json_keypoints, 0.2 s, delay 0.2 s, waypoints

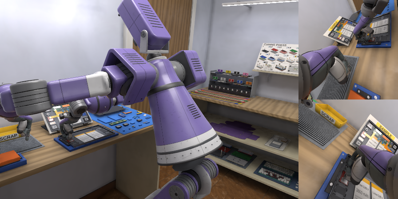R 453 232 813, -5 0 -100, 100 0 -5, 2, tips 17 33 107, 19 56 108, 6 44 66, -10 41 59. L 452 419 877, 0 0 -100, -70 71 0, 0, tips 21 -44 80, 18 -48 125, 7 -43 74, -10 -40 66. Base. Camera -536 728 1316, 64 -72 -25, -74 -67 5
{"right": {"points": [458.4, 232.3, 933.1, 442.2, 231.9, 813.8, 463.7, 231.9, 812.8], "thumb": [17.1, 33.4, 107.0], "index": [18.8, 56.4, 108.0], "middle": [6.4, 43.6, 66.2], "ring": [-10.0, 41.2, 59.4]}, "left": {"points": [451.6, 419.2, 996.5, 444.7, 426.4, 876.5, 458.7, 412.2, 876.5], "thumb": [20.9, -44.0, 80.3], "index": [17.6, -47.6, 124.5], "middle": [6.6, -43.3, 73.9], "ring": [-9.7, -39.9, 66.1]}, "base": [0.0, 0.0, 0.000]}

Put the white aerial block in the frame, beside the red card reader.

{"right": {"points": [459.5, 231.9, 933.6, 439.1, 232.1, 814.5, 466.4, 232.2, 813.0], "thumb": [17.0, 30.9, 107.0], "index": [17.9, 62.1, 107.8], "middle": [6.4, 43.6, 70.7], "ring": [-10.0, 40.2, 63.4]}, "left": {"points": [451.1, 419.3, 996.4, 444.5, 425.9, 876.4, 458.7, 411.8, 876.5], "thumb": [21.6, -45.0, 81.3], "index": [16.8, -47.5, 124.3], "middle": [6.6, -43.3, 73.8], "ring": [-9.4, -40.6, 66.3]}, "base": [0.1, 0.5, 0.000]}
